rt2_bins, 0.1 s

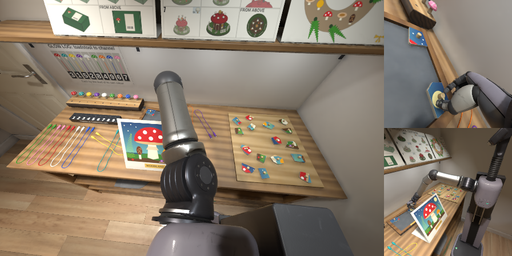R 233 -689 36, 1 0 -100, 33 -94 1, 10, tips 13 23 105, 13 55 106, 5 38 59, -8 34 54. Base. Head -85 52. Camera 57 -78 681, 5 -61 -79, -100 -9 0

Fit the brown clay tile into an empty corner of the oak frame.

0 124 129 134 128 128 128 223 128 128 128 128 128 128 128 128 129 128 128 128 128 128 128 128 128
